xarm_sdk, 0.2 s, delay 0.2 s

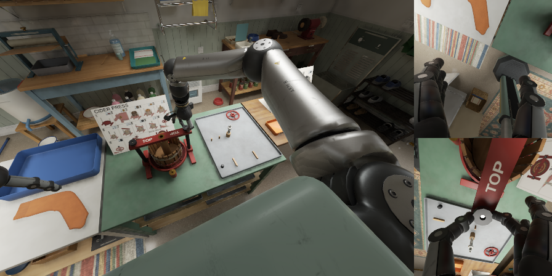R 632 -118 1048, 0 0 -100, 94 33 0, 27, tips 0 -23 144, 23 78 145, 0 21 146, -23 77 145. L 406 389 1218, -6 20 -98, 24 -95 -21, 126, tips 0 76 145, 23 -74 147, 0 -74 147, -23 -74 147. Base. Head -24 52. Camera 139 -14 1594, 55 -26 -79, -41 -91 1
right.set_servo_cartesian([632.4, -117.6, 1047.8, 179.8, 0.0, 109.5])
right.set_gripper_position(179)
right.move_thumb(0.0, -23.5, 143.8)
right.move_index(23.0, 78.0, 144.5)
right.move_middle(0.0, 20.8, 145.6)
right.move_ring(-23.0, 77.2, 145.1)
left.set_servo_cartesian([405.6, 388.6, 1217.6, -167.9, 0.4, 14.0])
left.set_gripper_position(850)
left.move_thumb(0.0, 75.7, 144.9)
left.move_index(23.0, -74.1, 146.5)
left.move_middle(0.0, -74.1, 146.5)
left.move_ring(-23.0, -74.1, 146.5)
base.move(0.0, 0.0, 0.0)
head.move(-24.0, 51.9)

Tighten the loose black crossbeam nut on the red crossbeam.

right.set_servo_cartesian([633.0, -119.0, 1047.8, 179.7, -0.1, 85.0])
right.set_gripper_position(189)
right.move_thumb(0.0, -24.6, 143.8)
right.move_index(23.0, 78.0, 144.4)
right.move_middle(0.0, 22.1, 145.8)
right.move_ring(-23.0, 77.2, 145.0)
left.set_servo_cartesian([405.4, 388.3, 1217.9, -167.8, 0.4, 14.0])
base.move(0.1, 0.0, 0.0)
